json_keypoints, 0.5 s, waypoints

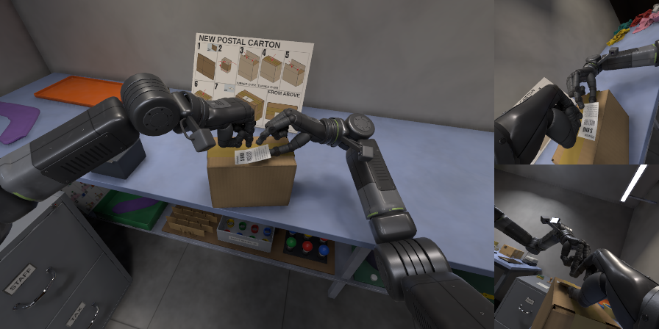R 551 -96 975, -14 87 -48, 10 49 86, 11, tips 15 27 124, 15 63 125, 7 44 69, -10 41 62, -22 40 55. L 549 -54 988, 20 -32 -93, -49 78 -38, 0, tips 21 -44 80, 17 -48 125, 6 -44 74, -10 -40 66, -22 -39 60. Base. Head -6 36. Camera 141 -9 1305, 73 -8 -68, -10 -99 1
{"right": {"points": [568.2, -199.8, 1032.6, 549.8, -103.4, 961.8, 553.0, -88.0, 988.9], "thumb": [14.7, 27.0, 123.9], "index": [15.3, 62.7, 125.4], "middle": [6.8, 44.2, 68.7], "ring": [-9.7, 40.8, 62.1], "little": [-21.9, 39.8, 55.4]}, "left": {"points": [524.7, -16.3, 1099.2, 544.3, -46.7, 984.3, 554.1, -62.3, 991.9], "thumb": [21.2, -43.8, 80.4], "index": [17.1, -48.3, 124.7], "middle": [5.9, -43.8, 74.2], "ring": [-10.0, -39.8, 66.2], "little": [-22.0, -38.7, 59.9]}, "base": [0.0, 0.0, 0.000], "head": [-0.103, 0.628]}

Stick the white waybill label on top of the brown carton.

{"right": {"points": [568.1, -199.9, 1032.6, 549.6, -103.8, 961.3, 552.9, -87.8, 989.4], "thumb": [15.8, 25.9, 124.2], "middle": [6.3, 44.1, 72.0], "ring": [-9.7, 40.4, 66.1], "little": [-21.0, 39.9, 58.0]}, "left": {"points": [524.1, -25.1, 1075.7, 543.7, -55.5, 960.8, 553.6, -71.1, 968.4], "thumb": [21.2, -43.7, 80.3], "index": [17.0, -48.3, 125.0], "middle": [6.0, -43.8, 74.1], "ring": [-10.2, -39.7, 66.8], "little": [-21.9, -38.7, 59.8]}}
